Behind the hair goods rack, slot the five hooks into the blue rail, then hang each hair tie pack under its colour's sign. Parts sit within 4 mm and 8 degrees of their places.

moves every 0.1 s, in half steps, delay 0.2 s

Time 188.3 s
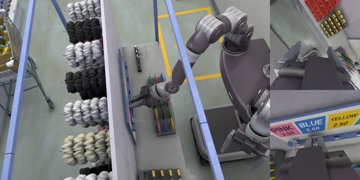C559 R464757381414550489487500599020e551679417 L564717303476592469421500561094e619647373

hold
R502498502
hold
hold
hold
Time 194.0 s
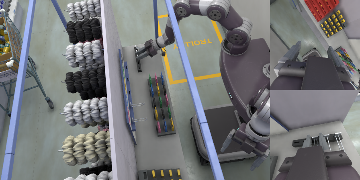C559 R467802489414550489487500599020e536707486 L564717303476592469421500561094e619647373

hold
R502496500
R502484500
R502466500
R502448498
R501432496
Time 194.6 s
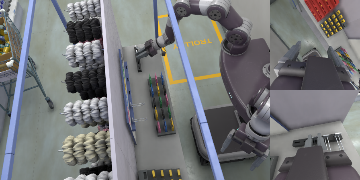C559 R467800489414550489487500599020e537704486 L564717303477592469421500561094e619647373

R501414484
R502402470
R502408447
R501420427
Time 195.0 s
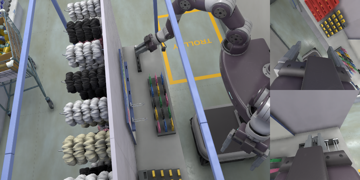C559 R467784487414550489488500599020e542689481 L564717303477592469421500561094e619647373

R500438411
R500454398
R501464394
R501466394
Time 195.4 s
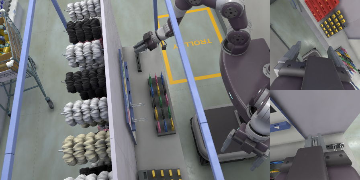C559 R467768471414550489488500599020e548677467 L564717303477592469421500561094e619647373

R503468395
R503468395
R501468394
R501468394
